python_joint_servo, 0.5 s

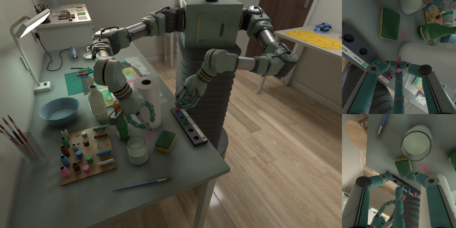R joints 84 51 -82 70 -103 102 -34, 569 -321 161, 0 42 -91, -94 -32 -14, 35, tips 0 -26 146, 22 13 147, -22 13 146. L joints 77 5 -81 95 -121 77 -7, 438 -186 151, -2 -55 -84, 31 -80 51, 8, tips 0 11 146, 11 -6 146, -11 -6 146. Torso joints 326. Base. Camera 1094 -262 648, -76 4 -64, 6 100 0
right.servo_j([1.471, 0.888, -1.425, 1.230, -1.797, 1.774, -0.587])
right.gripper.move(0.035)
right.move_thumb(0.000, -0.026, 0.146)
right.move_index(0.022, 0.013, 0.147)
right.move_middle(-0.022, 0.013, 0.146)
left.servo_j([1.352, 0.086, -1.416, 1.653, -2.116, 1.349, -0.115])
left.gripper.move(0.008)
left.move_thumb(0.000, 0.011, 0.146)
left.move_index(0.011, -0.006, 0.146)
left.move_middle(-0.011, -0.006, 0.146)
torso.move(0.326)
base.move(0.000, 0.000, 0.000)

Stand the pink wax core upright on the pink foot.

right.servo_j([1.520, 0.808, -1.599, 0.855, -2.015, 1.802, -0.469])
right.gripper.move(0.036)
right.move_middle(-0.022, 0.012, 0.146)
left.servo_j([1.588, -0.265, -1.604, 1.622, -2.142, 1.831, 0.447])
left.gripper.move(0.000)
left.move_thumb(0.000, -0.001, 0.140)
left.move_index(-0.003, 0.002, 0.137)
left.move_middle(0.004, 0.002, 0.136)
